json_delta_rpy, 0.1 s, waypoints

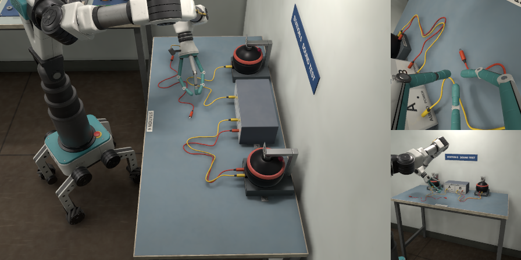R 393 -499 66, -30 -65 -70, 29 64 -71, 22, tips 0 -17 199, 15 8 199, -15 9 199. Base. Camera -284 -1325 1128, 40 49 -77, 77 -63 0

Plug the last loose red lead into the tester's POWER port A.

{"arm": {"position": {"x": -6.3, "y": 5.0, "z": -14.2}, "rotation": {"roll": 0.2, "pitch": -0.5, "yaw": -10.3}, "thumb": {"thumb_x": 0.0, "thumb_y": 0.4, "thumb_z": 0.0}, "index": {"index_x": 0.5, "index_y": 0.2, "index_z": -0.3}, "middle": {"middle_x": 0.1, "middle_y": 0.2, "middle_z": -0.3}}, "base": {"forward": 0.0, "left": -0.1, "turn_left": 0.0}}
